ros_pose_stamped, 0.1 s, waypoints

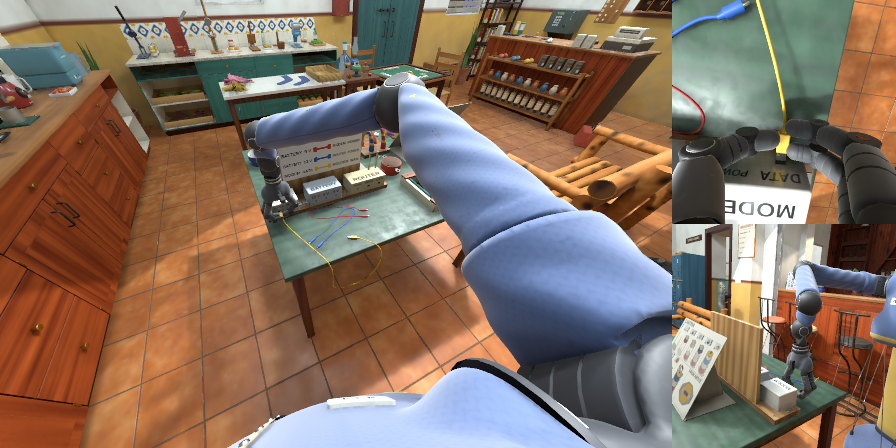R 854 36 43, -4 0 -100, -24 97 1, 6, tips 0 -16 158, 15 11 159, -15 14 160. Base. Camera 136 -22 710, 67 -17 -72, -24 -97 0
pose: {position: {x: 0.8543, y: 0.0358, z: 0.0433}, orientation: {x: 0.123, y: -0.992, z: -0.001, w: 0.020}}
gripper: {position: 0.0060}
thumb: {thumb_x: 0.0000, thumb_y: -0.0162, thumb_z: 0.1579}
index: {index_x: 0.0152, index_y: 0.0107, index_z: 0.1595}
middle: {middle_x: -0.0152, middle_y: 0.0140, middle_z: 0.1602}
base: {forward: 0.0000, left: 0.0000, turn_left: 0.000}

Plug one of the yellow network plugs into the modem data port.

pose: {position: {x: 0.8540, y: 0.0349, z: 0.0437}, orientation: {x: 0.123, y: -0.992, z: -0.001, w: 0.020}}
gripper: {position: 0.0000}
thumb: {thumb_x: 0.0000, thumb_y: 0.0013, thumb_z: 0.1458}
index: {index_x: 0.0152, index_y: -0.0043, index_z: 0.1502}
middle: {middle_x: -0.0152, middle_y: -0.0039, middle_z: 0.1506}
base: {forward: -0.0002, left: 0.0001, turn_left: 0.000}
